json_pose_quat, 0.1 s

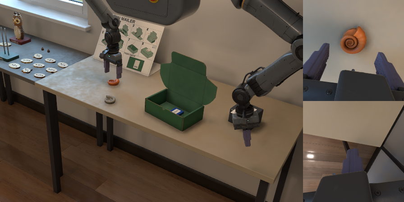R 110 -404 106, 0 -26 -97, 50 -84 22, 0. L 325 448 68, 0 0 -100, -17 -99 0, 88. Base. Camera -1133 -727 973, 73 46 -50, 55 -83 5
{"right": {"position": [0.110, -0.404, 0.106], "rotation": [0.125, 0.958, 0.254, -0.034], "gripper": 0.000}, "left": {"position": [0.325, 0.448, 0.068], "rotation": [0.000, -0.996, 0.084, -0.002], "gripper": 0.088}, "base": [0.000, 0.000, 0.000]}

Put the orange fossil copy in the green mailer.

{"left": {"position": [0.328, 0.448, 0.038], "rotation": [0.000, -0.993, 0.119, -0.002]}}
